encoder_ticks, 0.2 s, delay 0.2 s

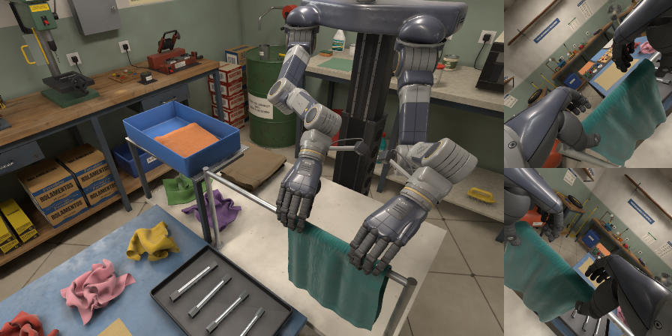R joints -31 73 -45 34 9 -56 44, 646 239 342, 25 8 -96, 91 31 27, 52, tips 15 13 124, 21 80 125, 4 80 125, -13 81 122, -28 83 109. L joints 34 48 -6 72 36 -77 -33, 637 393 341, 25 -6 -97, -95 19 -26, 52, tips 15 -13 124, 21 -80 125, 4 -80 125, -12 -81 122, -28 -82 109. Torso joints 721. Base. Camera 1056 517 845, -55 -59 -58, -71 71 -5
1699,2877,1531,2435,2153,1411,2553,52,15,13,124,21,80,125,4,80,125,-13,81,122,-28,83,109,2433,2593,1975,2873,2457,1174,1667,52,15,-13,124,21,-80,125,4,-80,125,-12,-81,122,-28,-82,109,721,0,0,2048

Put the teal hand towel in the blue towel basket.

1687,2884,1536,2395,2163,1427,2541,52,15,13,124,21,80,125,4,80,125,-12,81,122,-27,83,109,2430,2592,1971,2855,2452,1184,1662,52,15,-13,124,21,-80,125,4,-80,125,-12,-80,122,-28,-82,109,721,0,0,2048
